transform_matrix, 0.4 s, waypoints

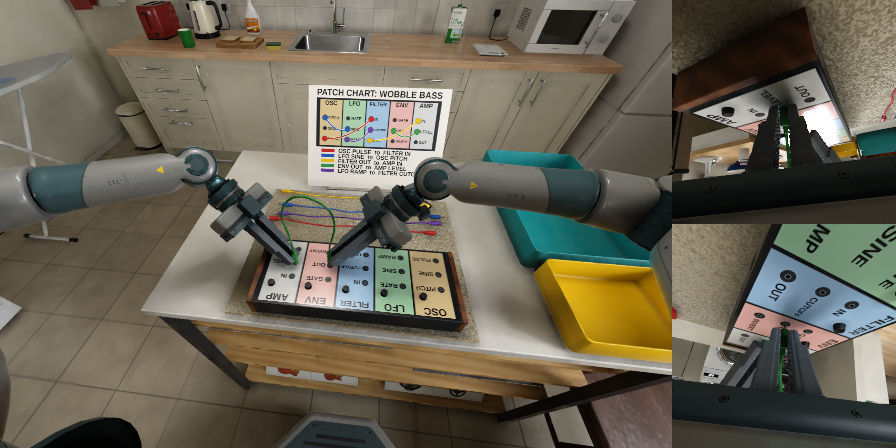R 471 43 89, -24 67 -70, -94 -34 -1, 10. L 472 145 78, -25 -67 -70, 94 -34 0, 11. Base. Head 6 47. Camera 133 8 564, 67 7 -74, 10 -100 0
right matrix: 0.241 -0.941 -0.237 0.471 -0.656 -0.337 0.675 0.043 -0.715 -0.007 -0.699 0.089; gripper: 0.010
left matrix: 0.238 0.939 -0.247 0.472 0.653 -0.343 -0.675 0.145 -0.719 -0.001 -0.695 0.078; gripper: 0.011
base: 0.000 0.000 0.000
head: 0.097 0.824

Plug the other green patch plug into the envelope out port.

right matrix: 0.239 -0.941 -0.240 0.471 -0.657 -0.338 0.674 0.043 -0.715 -0.004 -0.699 0.074; gripper: 0.000
left matrix: 0.239 0.940 -0.245 0.472 0.666 -0.342 -0.663 0.145 -0.706 -0.005 -0.708 0.073; gripper: 0.000
